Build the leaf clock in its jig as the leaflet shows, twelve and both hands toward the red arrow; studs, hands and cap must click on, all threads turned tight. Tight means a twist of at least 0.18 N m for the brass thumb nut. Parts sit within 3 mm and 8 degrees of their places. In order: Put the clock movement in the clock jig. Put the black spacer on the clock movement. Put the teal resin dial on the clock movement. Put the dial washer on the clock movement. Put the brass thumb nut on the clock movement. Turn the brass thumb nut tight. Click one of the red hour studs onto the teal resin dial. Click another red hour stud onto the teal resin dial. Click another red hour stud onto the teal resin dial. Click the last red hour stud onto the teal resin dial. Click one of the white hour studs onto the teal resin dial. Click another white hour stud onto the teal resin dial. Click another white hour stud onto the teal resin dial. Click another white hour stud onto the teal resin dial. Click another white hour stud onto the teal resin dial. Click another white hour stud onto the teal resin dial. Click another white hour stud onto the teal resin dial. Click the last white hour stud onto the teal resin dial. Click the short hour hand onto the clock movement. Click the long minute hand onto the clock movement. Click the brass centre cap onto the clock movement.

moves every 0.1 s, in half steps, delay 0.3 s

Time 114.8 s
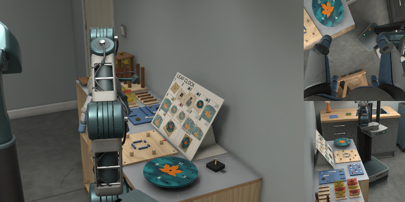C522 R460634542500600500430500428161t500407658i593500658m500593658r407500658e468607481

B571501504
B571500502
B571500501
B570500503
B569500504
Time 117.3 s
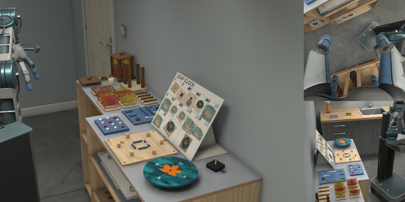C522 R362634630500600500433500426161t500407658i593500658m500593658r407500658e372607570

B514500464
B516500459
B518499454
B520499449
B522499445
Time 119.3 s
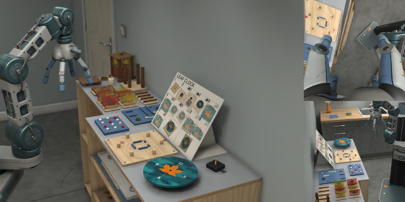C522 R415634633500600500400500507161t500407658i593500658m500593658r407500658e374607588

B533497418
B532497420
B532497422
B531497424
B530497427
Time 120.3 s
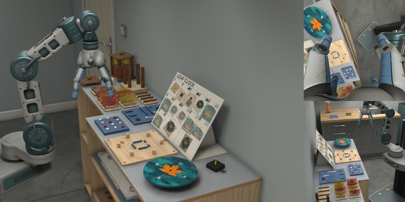C522 R443634609500600500423500564161t500407658i593500658m500593658r407500658e384607597

B522498445
B520498451
B518498455
B516498460
B514498464
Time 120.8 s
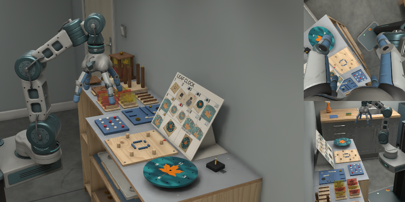C522 R450634596500600500440500580161t500407658i593500658m500593658r407500658e389607599

B512499470
R500500502 B510499474
B508499479
B506499483
B504499489
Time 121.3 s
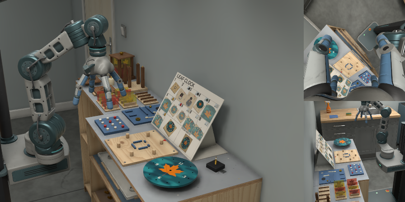C522 R452634588500600500453500588161t500407658i593500658m500593658r407500658e392607599

hold
hold
hold
hold
hold
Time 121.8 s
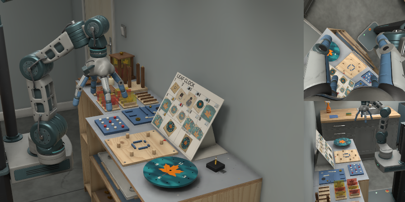C522 R453634585500600500458500591161t500407658i593500658m500593658r407500658e394607599

B500500500 E506503
E527513
E558527
E585540
E598546
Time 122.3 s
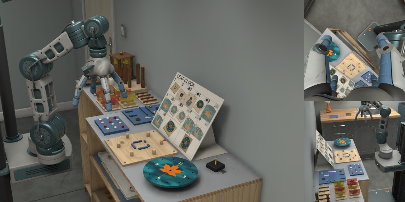C522 R453634585500600500458500591161t500407658i593500658m500593658r407500658e393607599

E589542
E561528
hold
hold
hold
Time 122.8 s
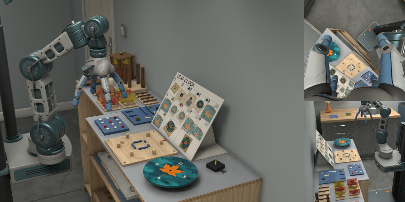C522 R453634585500600500458500591161t500407658i593500658m500593658r407500658e393607599

hold
hold
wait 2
B506500500
B515500500
B520500503
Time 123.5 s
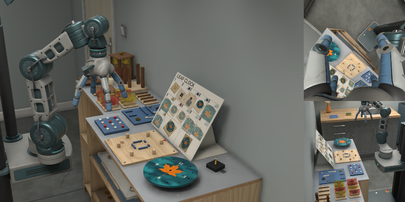C522 R453634585500600500458500591161t500407658i593500658m500593658r407500658e393607599

B514500506
hold
hold
hold
hold
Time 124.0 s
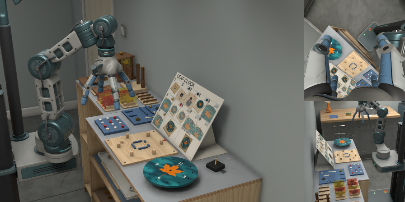C522 R460634588500600500457500590161t500407658i593500658m500593658r407500658e399607602

hold
hold
hold
hold
R502502501500502500500t500501500i499500500m500499500r501500500
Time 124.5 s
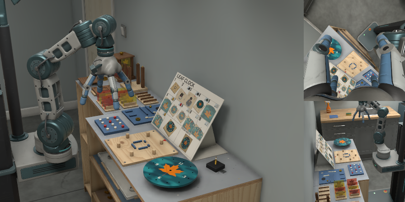C522 R459634588500600500457500590161t500407658i593500658m500593658r407500658e399607602

R518512503500512500500t500512500i488500500m500488500r512500500
R540524508501524498500
R566538514499530497500t500511500i489500500m500489500r511500500
R582550516499532497500t500510499i490500499m500490499r510500499
R592556518500532496500t500511500i489500500m500489500r511500500
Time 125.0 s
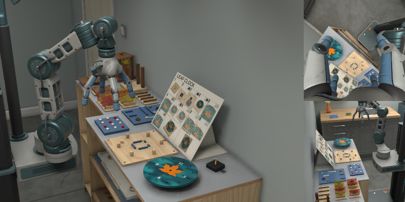C522 R461636588500600500463500593156t500413658i588500658m500588658r412500658e400607602

R594558518500530496500t500511500i489500500m500489500r511500500
R594558518500530496500t500512500i489500500m500489500r511500500
R596556519500530496500t500511500i489500500m500489500r511500500
R597556517501530496500t500511500i489500500m500489500r511500500
R595558517502532494500t500512500i489500500m500489500r511500500
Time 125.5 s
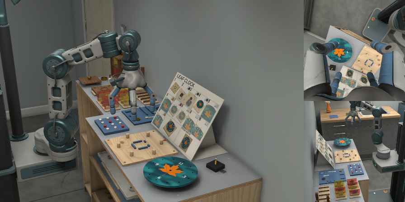C522 R484649593502600499492501600123t500430658i571500658m500571658r429500658e413607603

R594558518500532494500t500512500i489500500m500489500r511500500e576508531
R594556518500530496500t500512500i488500500m500488500r512500500e579510534
R596558519500530496500t500512500i488500500m500488500r512500500e581516524
R595558517500530494500t500512500i488500500m500488500r512500500
R595558517500530494500t500513500i487500500m500487500r513500500
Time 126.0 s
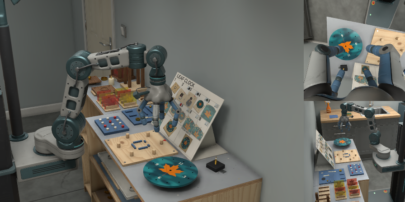C522 R509665598504600499521500598089t500448658i556500658m500556658r444500658e434609607

R596558519501530496500t500513500i487500500m500487500r513500500
R596558519501532496500t500513500i487500500m500487500r513500500
R597558517500532494500t500513500i487500500m500487500r513500500
R597556517500530494500t500506500i487500500m500487500r513500500
R595556517502530494500t500506499i488500499m500488499r512500499
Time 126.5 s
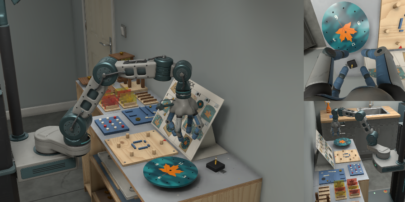C522 R532679602506600499545498589056t500465658i540500658m500540658r460500658e457617611

R593556516502532494500t500505499i494500498m500494498r506500498
R585554515502530494500t500513495i486500493m500486493r514500493
R559544513501522496500t500503499i494500498m500494498r506500498
R536534506500514496500t500507496i486500494m500486494r514500494
R517516500t500497502i504500502m500504502r496500502
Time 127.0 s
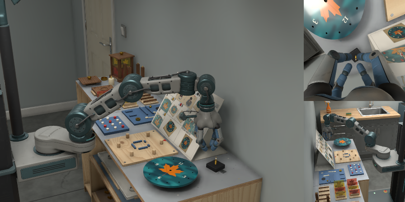C522 R559696607509600499571495570024t500479657i522500657m500522657r478500657e480636617

Rt500504499i496500498m500496498r504500498
Rt500496502i505500503m500504503r495500503
R501498498500500500500t500495502i505500504m500505504r495500504
R500500500r494500504
hold
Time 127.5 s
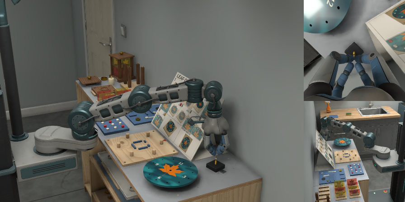C522 R566702609510599498577493564011t500485655i515500654m500515654r485500654e489649621

hold
Ri501500500m500501500
hold
hold
R501498503
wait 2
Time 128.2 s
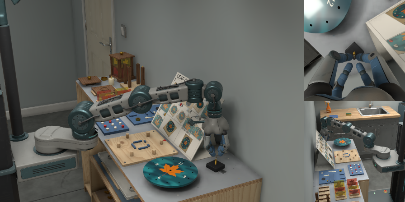C522 R566702609510599498577493564022t500480657i520500658m500520658r480500657e489649621

hold
hold
R499514497
R498526495500502500500
R497532497
R498534499
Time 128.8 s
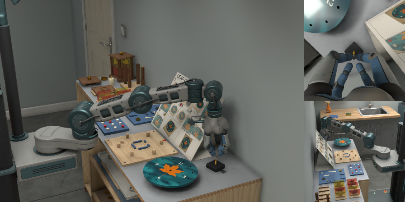C522 R566702609510599498577493564022t500480657i520500657m500520657r480500657e489650621

R499532502
R500524500
R500514500
hold
hold
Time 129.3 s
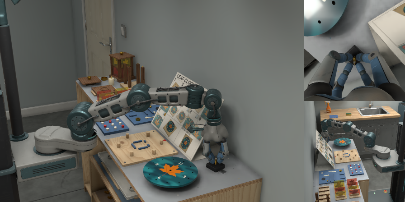C522 R566711608510599498577493563022t500480657i520500657m500520657r480500657e488647619

Rt500505500i495500500m500495500r505500500
hold
Ri495500500m500495500r505500500
Rt500505500i495500500m500495500r505500500
Rt500505500i495500500m500495500r505500500
Rt500505500i495500500m500495500r505500500
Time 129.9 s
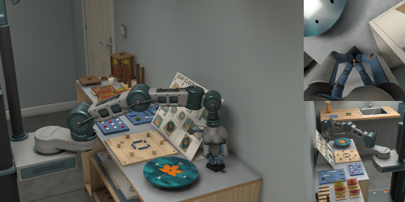C522 R566712608510599498577493563016t500483657i517500658m500517658r483500658e488647619

Rt500505500i495500500m500495500r505500500
Rt500501499i498500499m500498499r502500499
Rt500505497i492500495m500491495r508500495
Rt500509494i485500491m500485491r515500491
Rt500512493i481500488m500481488r519500488
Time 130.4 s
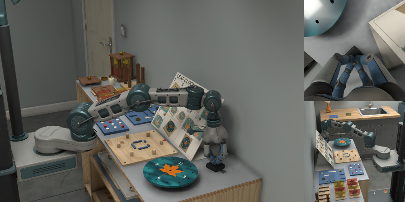C522 R566712608510599498577493563005t500489658i512500659m500512659r488500659e488647619

Ri482500489m500482489r518500489
Rr517500490
Ri483500490
hold
R500494500
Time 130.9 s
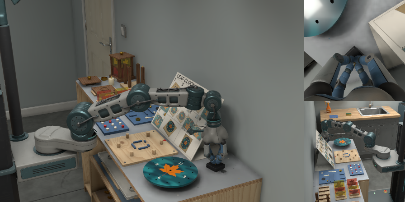C522 R566712608510599498577493563002t500490657i511500657m500511657r490500657e488647619

R500476500
R498456499
R491444501500502500500
R480446503
R454460501500504500500
R431474500500506500500
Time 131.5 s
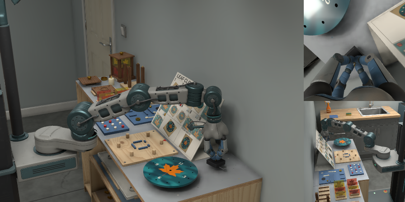C522 R566705608510599498577493563002t500490657i511500657m500511657r490500657e488647619

R413484502500508500500
R405492507499508502500
R400498518501508503500
R397500532501508503500
R398500545501508503500
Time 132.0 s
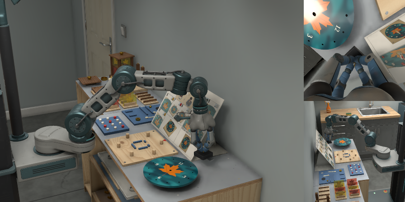C522 R550697608511599497581493559002t500490657i511500657m500511657r490500657e473627618

R402502555501508503500
R407502564501508503500e424470512
R410500569500508504500e428478514
R412500573500508504500e431484515
R415500578501508503500e434488514
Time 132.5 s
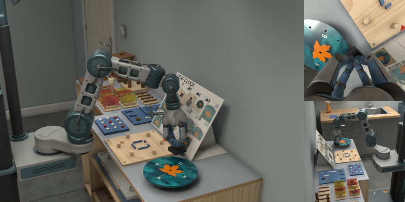C522 R523697619511599497585492553002t500490657i511500657m500511657r490500657e449612620

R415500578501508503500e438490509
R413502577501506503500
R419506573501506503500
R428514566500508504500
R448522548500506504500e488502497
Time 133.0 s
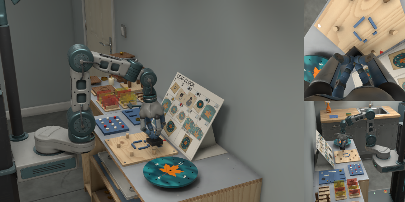C522 R500697638511599496588492546002t500490657i511500657m500511657r490500657e429607623

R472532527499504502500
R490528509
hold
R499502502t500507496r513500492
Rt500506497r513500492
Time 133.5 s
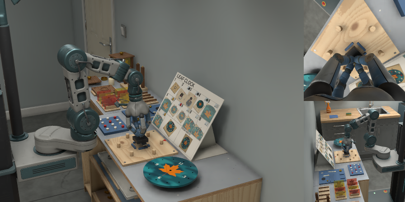C522 R486703651510599495591493542001t500490656i510500657m500510657r490500657e422607623

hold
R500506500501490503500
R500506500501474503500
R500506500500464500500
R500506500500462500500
